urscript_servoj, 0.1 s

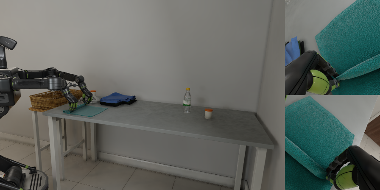R joints 90 11 -99 95 -113 90 -58, 473 15 835, -14 18 -97, 80 -56 -22, 0, tips 16 39 124, 21 53 126, 6 51 124, -12 47 122, -27 49 110. L joints 90 32 -98 73 86 -59 5, 602 163 837, -14 19 -97, -79 57 23, 1, tips 15 -34 125, 21 -51 126, 2 -49 125, -12 -47 122, -27 -49 109. Torso joints 337. Base. Camera 391 -1703 1314, 37 91 -21, 93 -37 2
servoj([1.5770, 0.1915, -1.7252, 1.6560, -1.9766, 1.5794, -1.0130]) # right
rq_move(255) # right
set_thumb([0.016, 0.039, 0.124]) # right
set_index([0.021, 0.053, 0.126]) # right
set_middle([0.006, 0.051, 0.124]) # right
set_ring([-0.012, 0.047, 0.122]) # right
set_little([-0.027, 0.049, 0.110]) # right
servoj([1.5757, 0.5541, -1.7181, 1.2666, 1.5069, -1.0268, 0.0926]) # left
rq_move(252) # left
set_thumb([0.015, -0.034, 0.125]) # left
set_index([0.021, -0.051, 0.126]) # left
set_middle([0.002, -0.049, 0.125]) # left
set_ring([-0.012, -0.047, 0.122]) # left
set_little([-0.027, -0.049, 0.109]) # left
set_torso([0.337])
set_base([0.000, 0.000, 0.0000])

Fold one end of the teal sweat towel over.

servoj([1.5682, 0.1936, -1.7303, 1.6488, -1.9817, 1.5683, -1.0175]) # right
set_thumb([0.021, 0.078, 0.101]) # right
set_index([0.019, 0.028, 0.114]) # right
set_middle([0.004, 0.042, 0.119]) # right
servoj([1.5658, 0.5405, -1.7185, 1.2433, 1.5057, -1.0292, 0.0915]) # left
rq_move(255) # left
set_thumb([0.021, -0.079, 0.101]) # left
set_index([0.019, -0.028, 0.114]) # left
set_middle([0.005, -0.038, 0.119]) # left
set_base([0.000, 0.000, -0.0001])
